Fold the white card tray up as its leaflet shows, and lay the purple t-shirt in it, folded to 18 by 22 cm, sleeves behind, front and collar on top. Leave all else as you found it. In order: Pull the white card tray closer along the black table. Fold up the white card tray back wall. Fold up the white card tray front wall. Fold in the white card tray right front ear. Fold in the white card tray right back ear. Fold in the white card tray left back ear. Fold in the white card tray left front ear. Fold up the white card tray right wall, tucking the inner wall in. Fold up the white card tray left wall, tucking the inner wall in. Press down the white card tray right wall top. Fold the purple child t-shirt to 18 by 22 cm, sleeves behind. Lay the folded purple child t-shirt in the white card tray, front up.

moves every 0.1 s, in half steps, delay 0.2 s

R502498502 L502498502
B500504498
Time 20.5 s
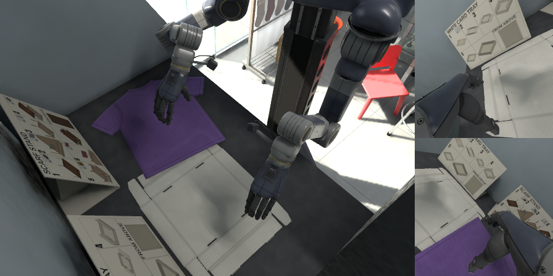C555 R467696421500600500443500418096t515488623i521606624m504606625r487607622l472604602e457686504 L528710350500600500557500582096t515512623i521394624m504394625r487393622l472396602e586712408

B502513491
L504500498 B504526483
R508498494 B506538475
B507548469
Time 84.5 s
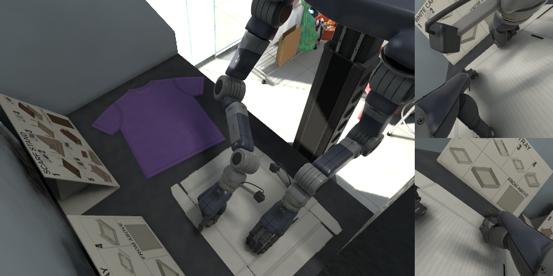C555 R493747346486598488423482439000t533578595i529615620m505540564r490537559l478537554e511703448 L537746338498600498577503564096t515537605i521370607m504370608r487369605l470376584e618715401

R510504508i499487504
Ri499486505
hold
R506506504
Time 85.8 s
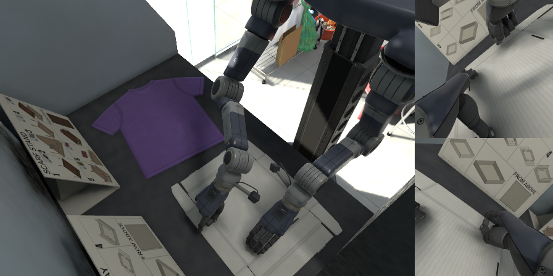C555 R493744347502600500422502438000t533578595i529614620m505540564r490537559l478537554e508699442 L537746338498600498577503564096t514537605i521370607m504370609r487369605l470376584e619715401

R502494502523500475500i498480505 Lt503494505
R502496502523498475500i497480505
R502496502523498473500
R502494502523498473500
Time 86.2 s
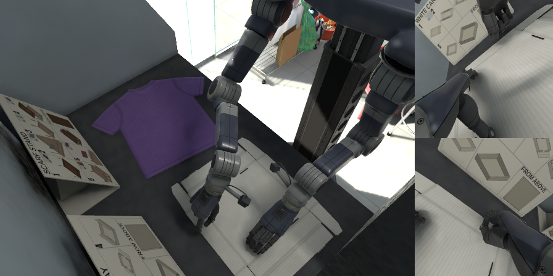C555 R493740347518598513424522439000t533578595i529611621m505540564r490537559l478537554e505692435 L537746338497600497577504564096t514537605i521370607m504370609r487369605l470376584e619715401

R504498504519498477500 Lm499505503
R506504506i499484504
Lt503494505
Ri499486503 Lm499504503
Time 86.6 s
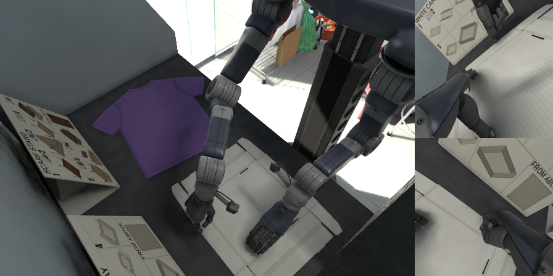C555 R492737346532591525429541443000t533578595i528606622m505540564r490537559l478537554e504684426 L537746338498600497577503564096t514537605i521370607m504370609r487369605l470376584e619715401

Ri499488503
R506508500500500502500i499489503 L506514506
R501502486492500512500 L510500510
R497498474487498519500i500490502e498502502 L519490513t504494504m499505502
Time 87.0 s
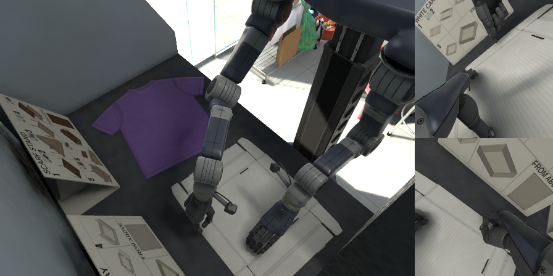C555 R492737346532591525429541443000t533578595i528605623m505540564r490537559l478537554e504684426 L537746338498600498577503564096t514537605i521370607m504370608r487369605l470376584e619715401

R497496464483496521500 L527486521
R494494462481496523500i502511497 L533488525t502500500m500499499
R498498462479498525500i501515496 L537490527t498504498m501496498
R499500470483498519500i501511497 L529494521t497505497
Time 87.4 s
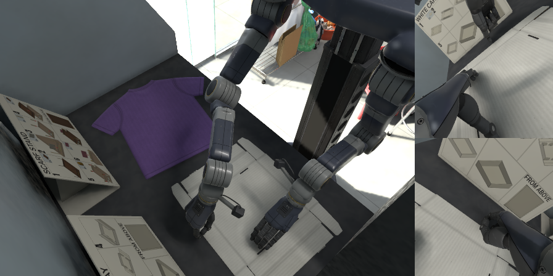C555 R490737338518597515425523438000t533578595i527594625m505540564r490537559l478537554e504685427 L542744341499600499577502564096t518531609i521370607m503374610r487369605l470376584e621715403

R499500486492498508500i500506498 L512498512
R500500498
hold
hold
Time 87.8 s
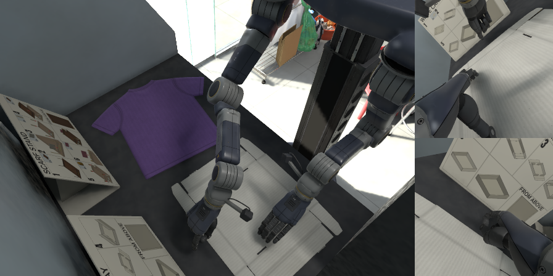C555 R489737333507600506424509436000t533578595i529609622m505540564r490537559l478537554e506686427 L547743344498600499576502564096t515536606i521370607m504370609r487369605l470376584e626713408

hold
L502500502
R502500504
L500502504
R500498504 L500500504
hold
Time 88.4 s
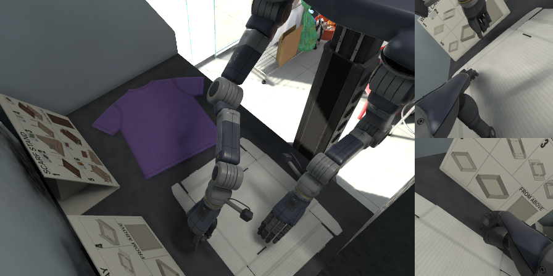C555 R490737333507600506424509436000t533578595i529610621m505540564r490537559l478537554e506686427 L547743344499600499577502564096t515536606i521370607m504370609r487369605l470376584e626713408

hold
hold
Rt499494508i498499501
Rt497472524i494498502m500501503r500501501
Rt491443530i491497502m501502507r500501503l500500501
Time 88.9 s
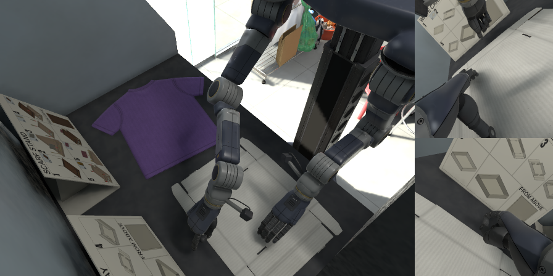C555 R490737333507600506424509436000t533578595i528610621m505540564r490537559l478537554e506686427 L546743345499600499577502564096t515536606i521370607m504370609r487369605l470376584e627713408

Rt487423519i492496502r500502506l501500502
Rt486440505i493497501m501501505l501501504
Rt490465496m500502504l501501503
hold
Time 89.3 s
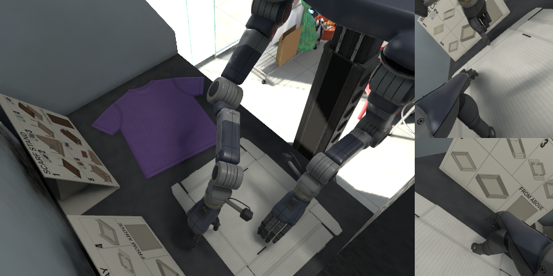C555 R490737333507600506424509436049t522510627i519607624m506542571r490539563l479537556e506686427 L546743345499600499577502564096t515536606i521370607m504370609r487369605l470376584e627713408

Rr500501501l500501501
hold
Rt500499500l500501501
hold
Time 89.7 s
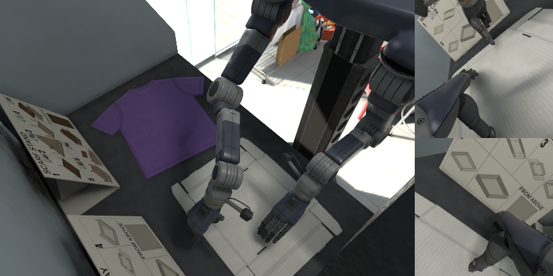C555 R490737333507600506424509436071t515488623i516606624m506544574r490540566l479539559e506686427 L546743345499600499576502564096t515536606i521370607m504370609r487369605l470376584e627713408

hold
R504502496t500510501i500496501
R506504488t500516501i499489502
R505504486502500498500t500515498i500488501
R503504486t500512492i500487495
R503504486500500498500t501513483i500489490
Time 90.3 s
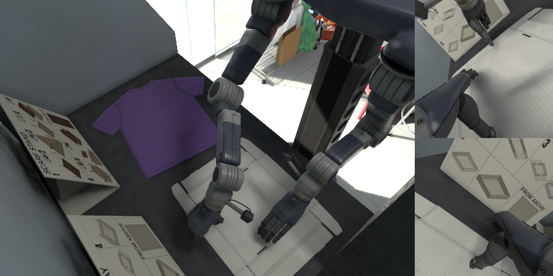C555 R490737332507600506424509436059t515497624i515600625m506544574r490540566l479539560e507685425 L546743345499600499576502564096t515536606i521370607m504370609r487369605l470376584e627713408

R504504488502500498500i501488483
R506504488t500504492i500495491
R506506490t499502497i500497493
R510508494t500502499i500499500
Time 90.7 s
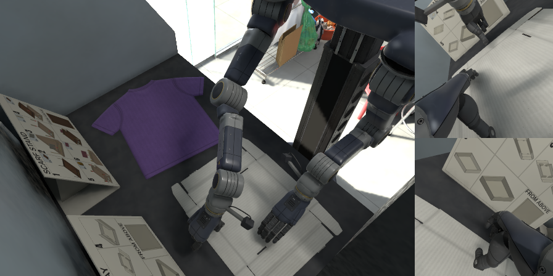C555 R491739328509599508424512436032t516515609i516581614m506544574r490540566l479539560e509682421 L546743345499600499576502564096t515536606i521370607m504370609r487369605l470376584e627713408

R512512500t500507499i500493499m500500498r500500498l500500498
R512514502t500499500i500499499m500500501r500500501l501500500
R510510502t500498500m500500501r500500501l500500501
R506504502m500500501l500500501
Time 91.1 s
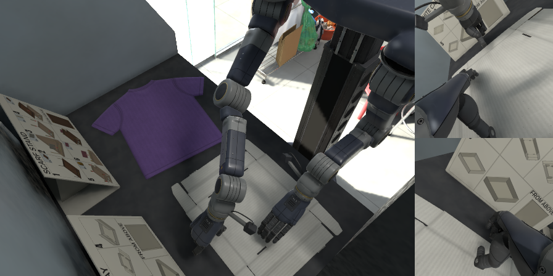C555 R493741326509599508424512436027t516518607i516577609m506544574r490540565l479539559e511680419 L546743345499600499576502564096t515536606i521370607m504370609r487369605l470376584e627713408

hold
hold
hold
R502504504
R502510504
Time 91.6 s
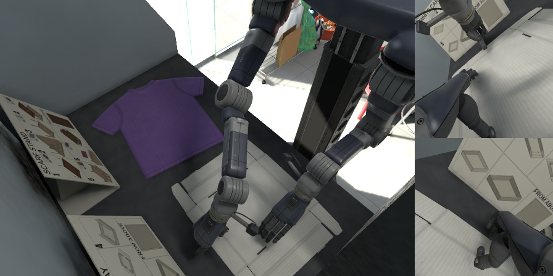C555 R494743326509599508424512436029t516517607i516577608m506544574r490540566l479539560e512681418 L546743345499600499576502564096t515536606i521370607m504370609r487369605l470376584e627713408

R502512504
R504512504
R506508506
R506504508
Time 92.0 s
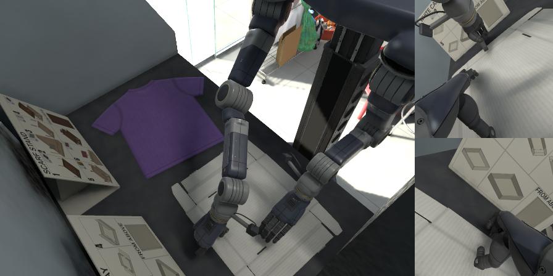C555 R494745326509599508424512436029t516517607i516577608m506544574r490540566l479539560e513681419 L546743345499600499576502564096t515536606i521370607m504370609r487369605l470376584e627713408

R508504510
R510504512
R508504510i500499500
hold
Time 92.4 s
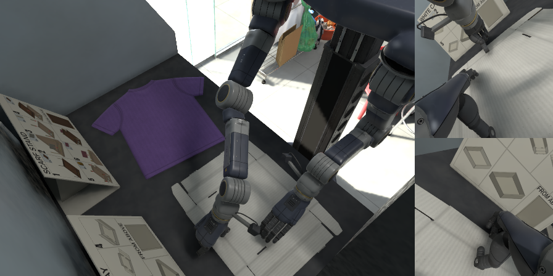C555 R495746327509599507424512436029t516517607i516578607m506544574r490540566l479539560e513683420 L546743345499600499577502564096t515536606i521370607m504370609r487369605l470376584e627713408

hold
B499500500
Ri500498501 B492500500
B479500500
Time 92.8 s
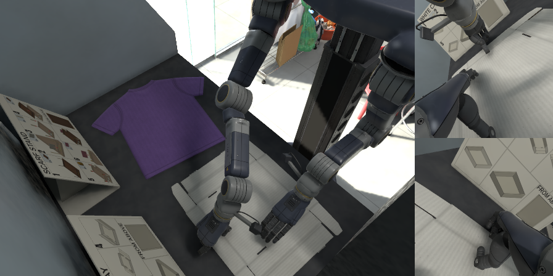C555 R496746328509599507424511436029t516517607i516578607m506544574r490540566l479539560e513684420 L546743345499600499577502564096t515536606i521370607m504370609r487369605l470376584e627713408

B465500500
B453500500
B445500501
L502498502 B442500501
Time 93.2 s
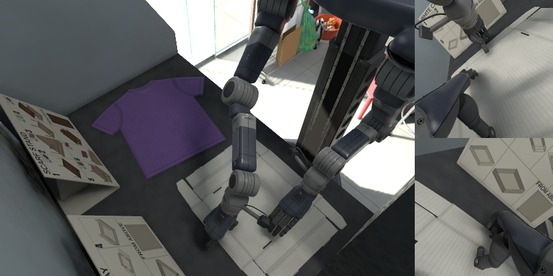C555 R504746334509599507424512436029t516517607i516578607m506544574r490540566l479539560e519684426 L555744352499600499577501564096t515536606i521370607m504370609r487369605l470376584e633713414

B444500500
B450500500
B458500500
B470500500
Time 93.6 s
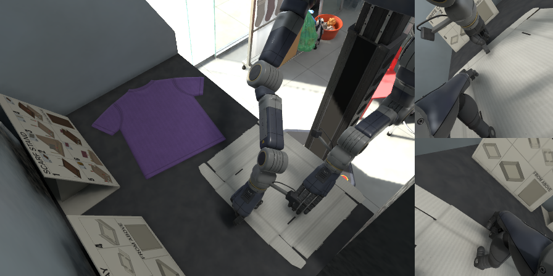C555 R525746351509599507424511436028t516517607i516577608m506544574r490540566l479539560e538684442 L575743368498600499576502564096t515536606i521370607m504370609r487369605l470376584e652713430

B484500500
hold
hold
hold
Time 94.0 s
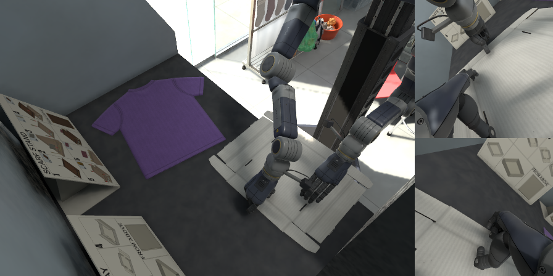C555 R534746359509599507424511436028t516517607i516577608m506544574r490540566l479539560e549683451 L584743376498600499576502565096t515536606i521370607m504370609r487369605l470376584e663713438

Ri499504502
Ri499506502
Ri499506502
Ri499506502
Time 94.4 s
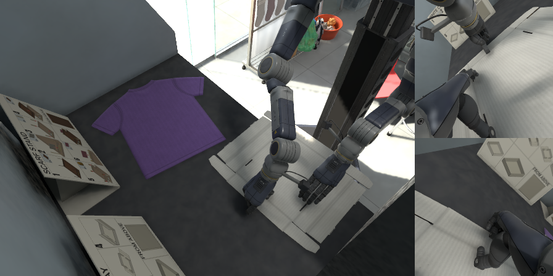C555 R533746358509599507424512436027t516517607i517574607m506544574r490540566l479539560e549684451 L583743375499600499576502565096t515536606i521370607m504370609r487369605l470376584e663713438

hold
Ri499506502
hold
R496496498500500500500i499507502
R490488494i499507502
R484484495498498500500
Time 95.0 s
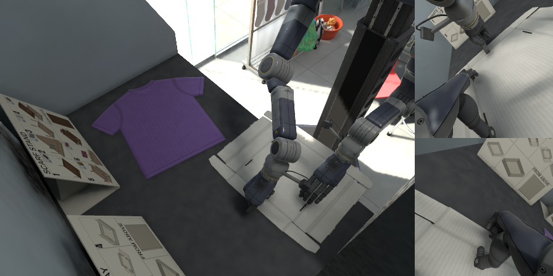C555 R533746358509599507424512436028t516517607i516575607m506544574r490540566l479539560e549684451 L583743375499600499576502565096t515536606i521370607m504370609r487369605l470376584e663713438

R482480497498496502500i500500499
R480480501498494504500i501496499
R482480503496494504500
R486486503496494502500
